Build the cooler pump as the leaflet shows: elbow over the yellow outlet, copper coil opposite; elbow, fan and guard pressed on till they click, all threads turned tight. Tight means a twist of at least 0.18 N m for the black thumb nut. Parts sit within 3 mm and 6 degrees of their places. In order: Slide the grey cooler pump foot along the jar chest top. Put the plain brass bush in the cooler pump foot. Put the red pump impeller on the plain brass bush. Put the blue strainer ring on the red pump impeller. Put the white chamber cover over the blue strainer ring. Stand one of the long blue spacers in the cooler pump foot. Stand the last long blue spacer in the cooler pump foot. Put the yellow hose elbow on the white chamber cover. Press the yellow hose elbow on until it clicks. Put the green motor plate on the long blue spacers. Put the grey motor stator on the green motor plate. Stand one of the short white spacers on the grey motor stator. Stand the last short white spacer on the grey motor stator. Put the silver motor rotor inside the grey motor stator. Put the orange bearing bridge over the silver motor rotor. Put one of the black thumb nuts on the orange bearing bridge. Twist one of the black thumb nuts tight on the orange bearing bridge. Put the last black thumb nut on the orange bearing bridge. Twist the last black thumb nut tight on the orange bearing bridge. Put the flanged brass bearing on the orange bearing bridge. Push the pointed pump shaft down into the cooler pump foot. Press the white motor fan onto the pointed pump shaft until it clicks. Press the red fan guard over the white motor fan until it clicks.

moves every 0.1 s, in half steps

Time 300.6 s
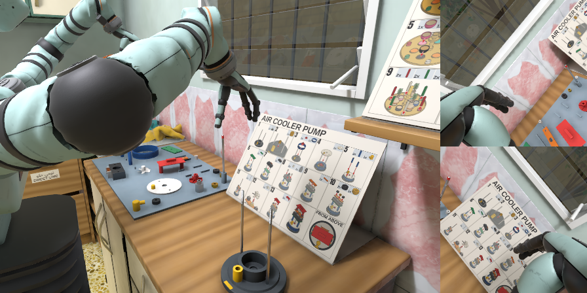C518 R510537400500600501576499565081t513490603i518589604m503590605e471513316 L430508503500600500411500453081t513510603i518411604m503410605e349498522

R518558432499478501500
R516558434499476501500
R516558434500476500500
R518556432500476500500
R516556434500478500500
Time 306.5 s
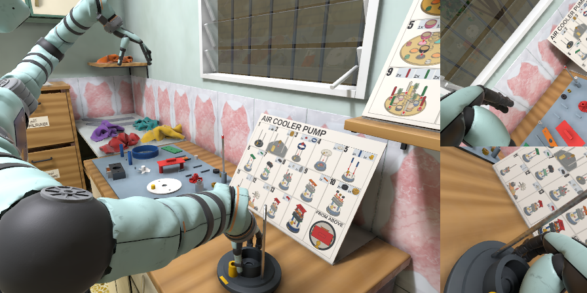C518 R513607379500600500555500583058t504503604i518571606m501576605e464537302 L431508502500600500411500454081t513510603i518411604m503410605e349498522

R448496562500504500500
R450496560500504500500
R450496557501506501500
R451496556501506501500
R451496556500504500500
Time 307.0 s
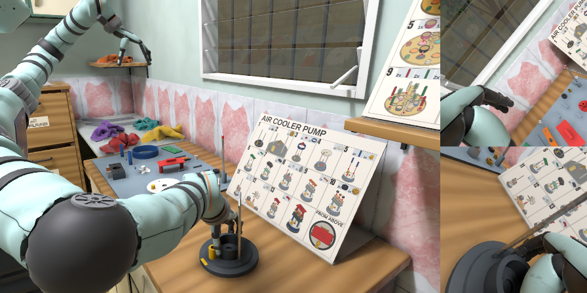C518 R502607393500600500560500580058t502503603i518571605m502576605e468542306 L430508503500600500411500453081t513510603i518411604m503410605e349498522

R448496559500504500500
R450496560501504501500
R450496560501504501500
R450496557500506500500
R450496557500506500500
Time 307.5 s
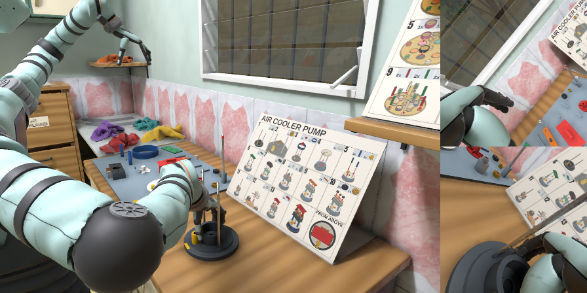C518 R492607406500600500565500576058t503504603i518571605m502576605e472549315 L430508503500600500412500453081t513510603i518411604m503410605e349498522

R451496556501504501500
R453496552500504500500
R460498545500502500500
R477498522501496501500
R493496501500490500500
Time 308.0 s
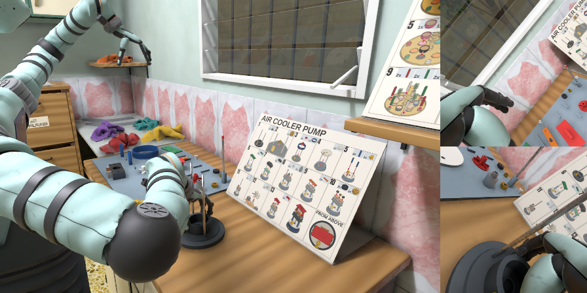C518 R484607415500600500567500575058t504504603i518572605m502577605e475555324 L430508503500600500411500453081t513510603i518411604m503410605e349498522

R497496497500492500500
Rt508542490m501485498
hold
Rt506542490
R497496500
hold
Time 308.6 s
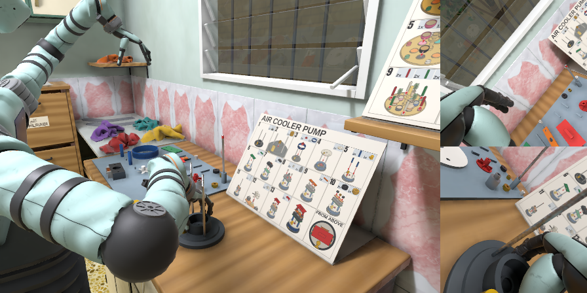C518 R485607415500600500564500577058t507504604i519572605m502577605e475554323 L430508503500600500411500453081t513510603i518411604m503410605e349498522

Rt505541490
hold
Rt503536494i499479498m501487499
Rt501515500i499491500m501495500
Rt500499500i500501500m500501500
Rt500499500
Rt500499500i500501500m500501500
Rt501499500i500502500m500502500
Rt501496500i500504500m500504500
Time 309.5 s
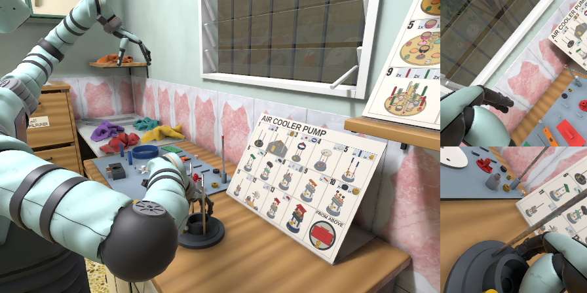C518 R484607415500600500564500577064t506501604i519575606m502580605e475554323 L430508503500600500411500453081t513510603i518411604m503410605e349498522

Rt504490499i499510500m501510500
R499498499t507485498i499513499m501510500
Rt509485497
Rt508490497m500502500
Rt502500501
